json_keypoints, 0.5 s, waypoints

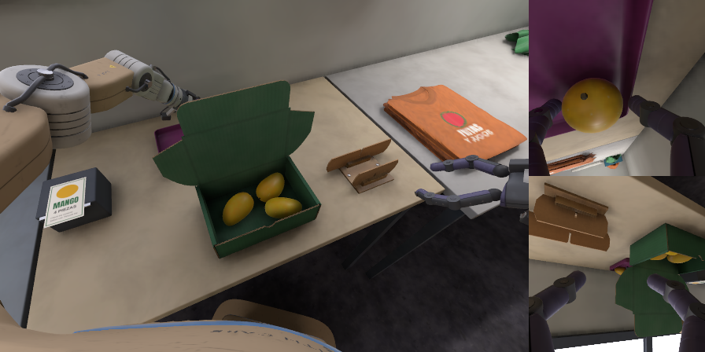R 421 -233 175, 37 69 -62, -88 47 0, 63, tips 0 -40 146, 0 40 147. L 667 326 37, 53 -37 -77, 76 60 24, 69, tips 0 20 146, 0 -66 147. Base. Head 13 52. Camera 100 16 526, 59 14 -80, 22 -97 0
{"right": {"points": [376.8, -316.8, 249.1, 457.9, -253.0, 175.0, 384.3, -213.9, 175.0], "thumb": [0.0, -40.3, 146.0], "index": [0.0, 39.7, 146.6]}, "left": {"points": [603.5, 369.7, 128.6, 700.8, 352.4, 47.3, 633.1, 299.0, 26.1], "thumb": [0.0, 19.8, 146.3], "index": [0.0, -65.6, 146.8]}, "base": [0.0, 0.0, 0.000], "head": [0.225, 0.916]}

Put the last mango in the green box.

{"right": {"points": [376.9, -317.0, 249.1, 458.2, -253.3, 174.9, 384.0, -213.9, 174.9], "thumb": [0.0, -40.5, 146.0], "index": [0.0, 40.4, 146.2]}, "left": {"points": [605.0, 368.0, 126.5, 702.6, 351.0, 45.6, 635.2, 297.7, 24.1], "thumb": [0.0, 19.9, 146.5], "index": [0.0, -65.3, 146.8]}}
